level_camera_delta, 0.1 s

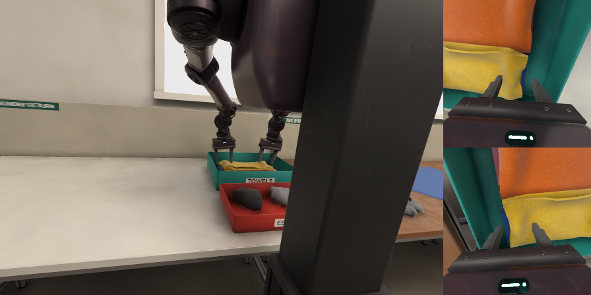R 263 306 1032, -13 99 4, -97 -12 -21, 64. L 36 306 983, 10 99 9, -97 12 -19, 64. Base. Camera 1191, 2 23 97, 100 -7 0

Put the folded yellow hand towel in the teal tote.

R502488499500500500500 L500489499500500500500
